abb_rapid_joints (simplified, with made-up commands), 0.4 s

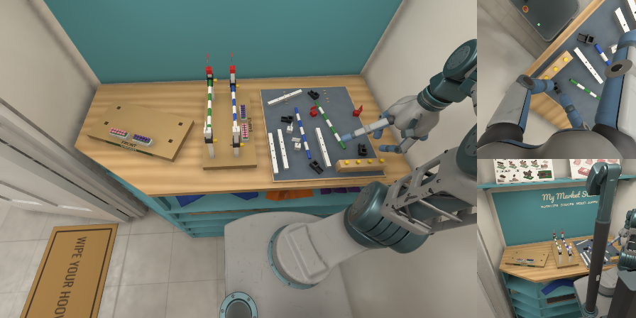R joints 72 -35 -10 122 -15 69 -25, 342 -280 162, 3 9 -100, 100 3 4, 22, tips 0 -20 157, 124 0 138, 0 21 157, -124 0 138. Torso joints 578. Base. Camera 7 160 673, 50 -3 -87, -5 -100 0
MoveAbsJ [72.5,-35.3,-10.1,121.9,-14.9,69.2,-25.1], v10, fine, tool0;
g_MoveTo 21.6;
Set_thumb [0.0,-20.0,157.1];
Set_index [124.4,0.0,137.8];
Set_middle [0.0,20.6,157.3];
Set_ring [-123.7,0.0,137.9];
Set_torso [578.0];
Set_base [0.0,0.0,0.0];

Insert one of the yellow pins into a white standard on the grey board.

MoveAbsJ [78.8,-42.9,-0.4,121.7,-0.4,58.6,-75.8], v200, fine, tool0;
g_MoveTo 21.9;
Set_thumb [0.0,-20.3,157.0];
Set_index [124.6,0.0,138.1];
Set_middle [0.0,21.2,157.1];
Set_ring [-123.7,0.0,137.8];
Set_base [0.2,0.0,0.0];
